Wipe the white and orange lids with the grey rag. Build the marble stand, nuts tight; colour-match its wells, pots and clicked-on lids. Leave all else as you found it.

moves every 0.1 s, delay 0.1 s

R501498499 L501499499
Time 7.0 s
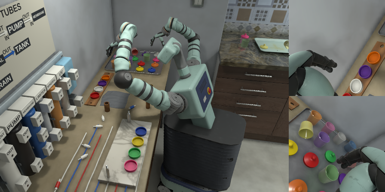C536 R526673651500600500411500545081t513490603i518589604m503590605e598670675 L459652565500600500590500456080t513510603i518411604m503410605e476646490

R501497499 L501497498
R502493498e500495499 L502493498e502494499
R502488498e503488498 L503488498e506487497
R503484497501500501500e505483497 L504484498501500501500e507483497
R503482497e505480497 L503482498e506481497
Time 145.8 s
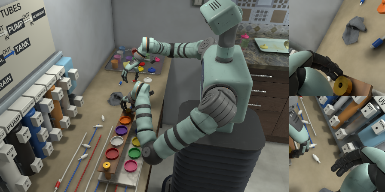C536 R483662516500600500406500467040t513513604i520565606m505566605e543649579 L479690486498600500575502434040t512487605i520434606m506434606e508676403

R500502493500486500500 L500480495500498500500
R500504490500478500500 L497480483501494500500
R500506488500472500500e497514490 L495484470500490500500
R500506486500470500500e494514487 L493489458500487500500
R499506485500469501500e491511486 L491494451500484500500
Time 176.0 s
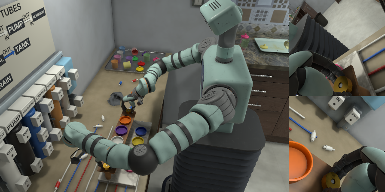C536 R479691486500600499409500542022t512522604i520556605m505556605e524660547 L461691400500600500401500488022t513479604i520444605m505444605e499636364

Rt502511498i499495499m500496499 L502497500500499500500t501488497i499505499m500504499
R501498501501499500500t500501500i500499500m500499500 Lt500499500i500501500m500501500
R501498501501497500500t500499500i500501500m500501500 L502497500500497500500t500501500i500499500m500499500
R501498501501494499500t500499500i500502500m500502500 L502497500500494500500t500502500i500499500m500499500
R502499501501484499500t500499500i500502500m500503500 L502498500500484500500t500502500i500498500m500498500
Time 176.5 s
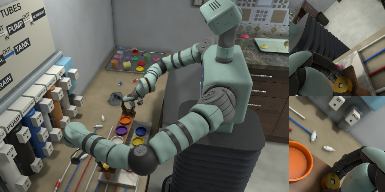C536 R479691486499600500409500541025t512520605i520557605m505556605e524660547 L461691400500600500401500486025t513481605i520443605m505443605e499636363

R501499501500464500500t500498500i500503500m500503500 L501498500499464500500t500502500i500497500m500497500
R501499501500449500500t500495500i500505500m500506500 L501498501499449500500t501504500i500495500m500495500
R502498501500443500500i500505500 L502498501500444501500m500495500
R502498501500443500500t501497500i500503500m501503500 L502498500500443501500t500502500i500497500
R501498501499443500500t501499500 L501498500501443500500
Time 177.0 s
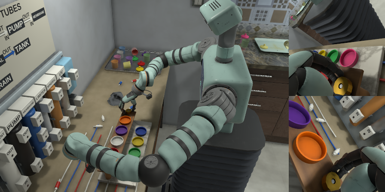C536 R479691486501600501404501471034t512516605i520563605m505562605e529655562 L462691400500600499434499425034t513485605i520438605m505438605e508637353

R500499502499443499500 L500499500501443500500
R500499502499443499500e493490499 L500499500500443501500
R500498501499446499500 L501498500500445501500
R500497500499450500500 L502498501501450501500
R501498500499453500500 L502498501501454501500
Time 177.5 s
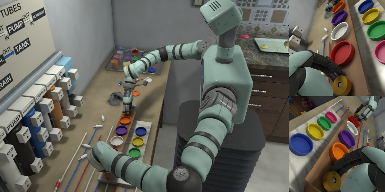C536 R479691487500600502470502405036t513515605i520564605m506563605e528648565 L461691399501600498526498403036t513485605i520437605m505437605e525629338

R501499501499454499500 L503498502500455500500
R501498501500455499500 L502498503500455500500e503511499
R502498500500453500500 L500498501500453501500
R502499500500448501500 L500498500500447501500
R501499500501450501500 L500498500500449502500
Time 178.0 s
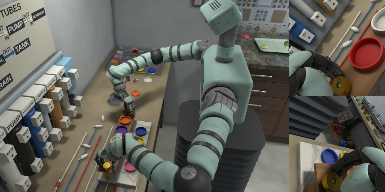C536 R479691486500600500563500423036t513515605i520564605m506563605e517644549 L462691400502600500595498467036t513485605i520437605m505437605e529628337

R501498501501461500500 L500497500499460502500
R501498501501475500500 L501497501499475501500
R501499501501489501500 L502498502499489500500
hold
hold
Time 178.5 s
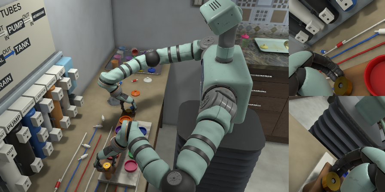C536 R479691486500600500597500474036t513515605i520564605m506563605e512640534 L461691400500600500596500529036t513485605i520437605m505437605e522637342

R502498501500500500500
hold
hold
Rt500506500i500495500m500495500 Lt500493500i500505500m500505500
R502499501500501500500 L501498501500501500500
R502499501500504500500t500506500i500495500m500495500 L501498501500503500500i500505500m500505500
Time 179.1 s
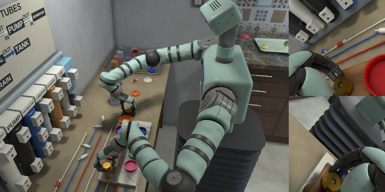C536 R479691486500600500597500474035t513515605i520563605m506562605e512640534 L461691400500600500596500529034t513484605i520438605m505437605e521638342

R501498501500508500500t500505500i500494500m500499500 L501498500500507500500t500495500i500505500m500505500
R501498501500515500500t500507498i500497499m500497499 L501498500500515500500t501492498i499503499m500503499
R501499501500525500500t502518494i499492497m499491496 L501499501500525500500t502481494i499508498m500508497
R502499501500538500500t504528489i498487495m499486494 L502499501500538500500t503472489i498513496m499512495
R502499501500547501500t504528489i498486496m499486495 L502499501500547500500
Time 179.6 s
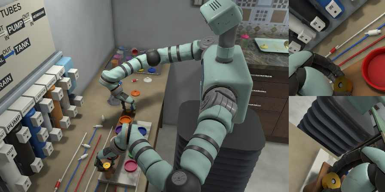C536 R479691486500600501587500451023t512522604i520558605m505558605e513642540 L461691400500600500600500505023t513478605i520442605m505443605e525634339

R502498501499549501500t505533485i498483495m500485494 L502499501500549500500t502473489i498514496m500512495
R502498501499547500500t506536481i498481493m500483493 L502498501501548500500t503470487i498516495m500514494
R501498501499547500500t506535482i498482493m500484493 L501498501501547500500t503472488i498516495m500513494
R501498501500548500500t506531485i497484494m499486494 L501498501500547500500t503474489i498514495
R502498501500549500500t505527489i497486495m499488495 L501498502500549500500t502476491i498513496m500511496
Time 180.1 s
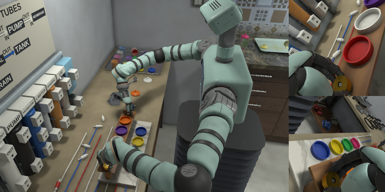C536 R479691486500600501516501401021t512524604i521557605m506557604e524647560 L461691399501600499566499425021t513476604i520442605m505443605e529624336

R502499501500550501500t505523491i497488496m499490496e514501518 L501498502501552500500t502478491m501510496
R502499501500551501500t504521493i498488497m500491497 L502498502501554500500t502478492i499512497
R502499501499552500500t503519493i498489497m500492497 L502498502500554500500t502479493
R501499500499553500500t503518494i498490497 L502498502500553500500t502478492i499511497m500510496
R501498500500554501500 L503498502500553500500
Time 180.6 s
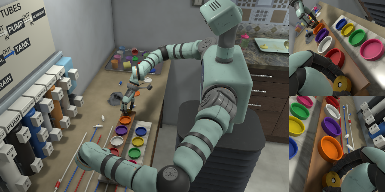C536 R479691486501600501428501431022t513523604i520558605m506557604e531648568 L461691400500600500475500403021t512477604i520443605m505443605e516636345

R501498501501554501500t503523492i498488497m499491497 L503498501499554501500t502479493i499510497m499509497
R501499501501553500500t503526490i499487496m499489496 L502498501499554501500
R501498501501547501500t503527489 L502498501499548500500
R500498501501537501500t503526490m500490496 L502498501498537500500
R500498501501524500500 L502498501498524500500
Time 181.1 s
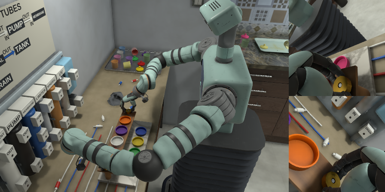C536 R479691486501600499401501514021t513522604i520557605m505556604e524655553 L461691400500600501409501459021t512478604i520443605m504444605e501638361

R500498501502510500500t503525491m500491497
L502498501499503501500
R501498501501500500500t504524491i498489497m500492497
L502498501499500500500
hold
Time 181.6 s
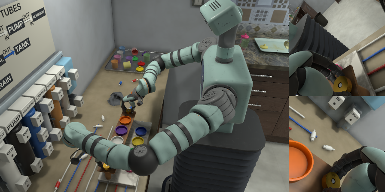C536 R479691486500600500409500543021t512522604i521556605m505556605e522655548 L461691400500600501401500488021t512478604i520443605m504444605e499637364

hold
R500498501t502512497i499495499m500496499 L502497500500499500500t501489497i499505499m500504499
R500498501500498500500t500499500i500499500m500499500 L502497500500498500500t500499500i500500501m500501500
R500498501500495500500i500501500m500501500 L502498500499496501500t500501500i500499500m500499500
R501498501501490499500t500499500i500502500m500502500 L502498500499490501500t500501500i500498500m500498500
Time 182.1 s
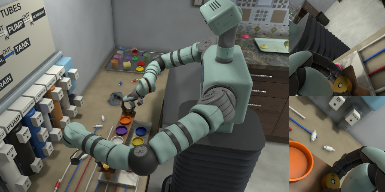C536 R479691486499600499409500541024t512520604i520557605m505556605e522655548 L461691400500600500401500486024t512479604i520442606m504443605e499637364

R501499500501472499500t500499500i500503500m500503500 L502498500500472500500t500501499i500498499m500498499
R501499500500453499500t500499500i500503500m500503500 L502498501500453500500t501502500i500497500m500497500
R502499501500444500500t500495500i500505500m500506500 L502498501500445500500t501505500i500495500m500495500e524500471
R502498502499442501500t500495500m500504500 L502498500500443500500i500496500
R501498502499442500500t500496500 L501498500500443500500t501503500m501497500
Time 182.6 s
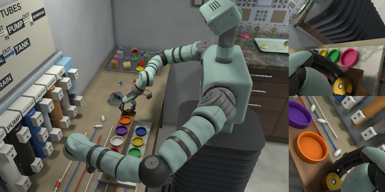C536 R479692486501600501405501469033t512516604i520562605m505562605e528653561 L461691400500600499436500424032t512484604i520438605m504439605e507637354

R501498501499443500500t500499500 L501498500500443500500
R500498501499443500500 L501499500500442501500
R499498501499444499500e490495491 L500499500500443501500
R500498501499449499500t500501500 L501498500501448501500
R501499501499453500500 L502498501501453501500
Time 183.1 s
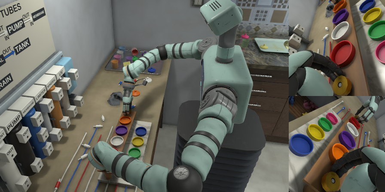C536 R479691486500600501481501402036t512514604i520564605m505563605e528646566 L461691399501600498537498407036t513485604i520437605m505437605e524629339

R501498500499454500500 L502499501500455501500
R501498500500455500500 L502498502500456500500
R501498500500456500500 L502498502501456501500e501515500
R501499500500452500500 L501498501500451501500
R502499500501448500500 L500498500500447501500
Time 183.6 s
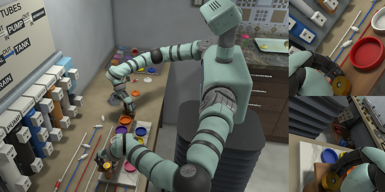C536 R479691486500600500564500423036t512515604i520564605m505563605e518644551 L462692400502600499595498468036t513485604i520437605m505437605e529625336

R501498501501455500500 L499497501500454502500
R501498501501467500500 L500497501499467502500
R502499501501482501500 L501497501499482500500
R502498501
hold
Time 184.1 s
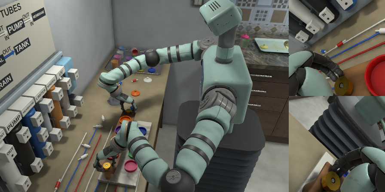C536 R479691486500600500597500474036t512515604i520564605m505563605e511639534 L461691400500600500596500529036t513485604i520437605m505437605e521636342

L502499501
Rt500502500i500498500m500498500 Lt500497500i500502500m500502500
R501499501t500505500i500495500m500496500 Lt500494500i500504500m500505500
R501499502500501500500m500496500 L501499501500501500500i500504500
R502499502500504500500t500505500i500496500m500496500 L502498501500503500500t500495500i500504500m500505500
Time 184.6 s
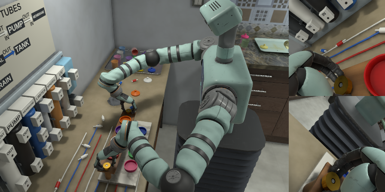C536 R479691486500600500596500474030t513518604i520561605m505561605e511639534 L461691400500600500596500529030t513482604i520439605m505440605e521636342

R502499501500507500500t500504500m500501500 L502498501500506500500t500499500i500504500m500505500
R501499501500514500500t500504500i499501500m500501500 L501498501500515501500t500502500i500504500
R501499501500524500500t501506498i499497499m500497499 L501498501500524500500t500494499i499502500m500503499
R502498501500537500500t503521493i498489497m500488496 L502499502500536499500t502477493i498509497m500509496
R502498501499546500500t505535484i498481494m499482493 L503499502500547499500t504464484i497517494m499516492
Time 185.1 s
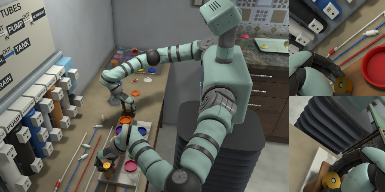C536 R479691486500600501588500452026t512521604i520559605m505560605e513641540 L461691400500600500600500507025t513481604i520442605m505444605e524633339

R503498502499548501500t506538480i498479493m499482492 L503498502501549500500t505462481i498520493m499518491
R503498502499546501500t506539479m499482492 L502498502501546500500i498521493m499520491
R502498501499545500500t507537481 L502498501501544501500t505465483i498520493m500519492
R502498501499546500500t508534484i496482494m500484494 L501498501500545501500t505468485i497518494m501516493
R502498501500547501500t508529487i496485495m500487495 L502498502500547500500t504473489i497514496m503512495
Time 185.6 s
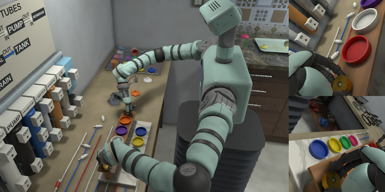C536 R479691486500600501511501401020t510524604i522556605m505556604e523646560 L461692399500600499563499422019t512476604i521443605m503445604e528624336

R502498501500549500500t507524491i496487496m499489496 L502498502501550500500t503478492i497512497m502510496
R502499500500552500500t506519493i498489497m499491497 L503498502501553500500t503483494i498509497m501508497
R502499500500552501500t504516495i498491498m499493498 L503498502500554500500t502486496i499508498m500507498
R502498500499553501500t503515495m500495498e500513493 L503498502499554500500t502488497m500506498
R502499500499553501500 L503498502499554500500t503486496m500507497
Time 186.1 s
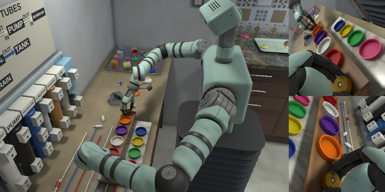C536 R479691486501600501425501434022t513522604i520557605m505556605e529645568 L461692400500600500472500404022t512478604i520443605m505444605e517635344

R502499500500553501500t503518495m500494498 L503498501499554500500t503482495i498508498m500508497
R501499500501553500500t503522493i499489497m500492497 L503498500499553500500t503481494
R501498500501550500500t504525491i498488496m500491497 L503498500499550500500t504478493i498509497m500508497
R501498500501540501500m500492497 L502498500498541500500
R501498500501528501500t504524492i498489497 L502498500498529500500t504477492i499510497
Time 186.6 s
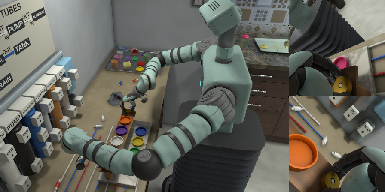C536 R479691486501600499403501525021t512522604i520556605m505555604e523652555 L461692400500600501405501469021t513479604i519444605m505446605e502638360

R501498500501514500500i499490497 L502498500499514500500t503477492
R500498500
Rt504523492m500493497 L502497499499501501500t501478493
R501498500501500500500
Lt501479493i499509497
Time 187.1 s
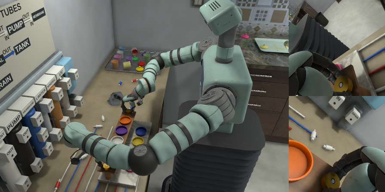C536 R479691486500600500409500542021t512522604i520556605m505555604e521653549 L461691400500600501401500488021t513479604i520444605m504446605e499637364

Lt501480494m501506498
R502498500500500500500t505522493m500494498 Lt501481494i499508498
hold
R501498500 Lt502481494m500507497
L502498499
Rt503517495i499493498m500495498 Lt501485496i499507498m500505498
R501498500501498500500t501506499i500498500m500498500 L502498499498499500500t500495499i500502499m500502499
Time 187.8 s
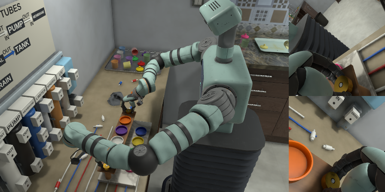C536 R479691486500600499410500543022t512522604i520556605m505556604e521653549 L461692400500600501401500488021t513478604i520443605m505445605e499637364

R500498500501497500500t500499500i500501500m500501500 L502498499498498500500t500501500i500499500m500499500
R500498500501495499500t500499500i500501500m500501500 L502498499499496501500t500501500i500498500m500499500
R501499500501490499500t500499500i500502500m500502500 L502498499499490501500t500501500i500498500m500498500
R501499500500472499500t500499500i500503500m500503500 L502498499499472500500t500501500i500497500m500497500
R501499501500453500500t500495500i500506500m500506500 L501498500499453500500t501504500i500494500m500493500
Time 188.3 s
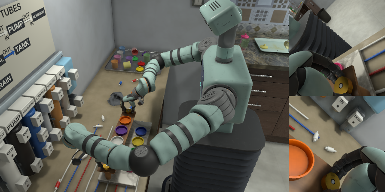C536 R479691486500600500406500535026t511519605i520558605m505557605e521653550 L461691400500600500402500480026t512482605i520442605m505444605e500637363

R502499501500445500500t501495500i500504500m500506500 L502498500500445500500t501504499i500496500
R503498501500443500500m500504500 L502498500500443501500t501503500
R502498501499442500500t501499500i500501500 L501499500500443501500i500499500
R500498502499442500500 L500499500500443500500
R500498502499443500500 L500499500500442500500t500499500
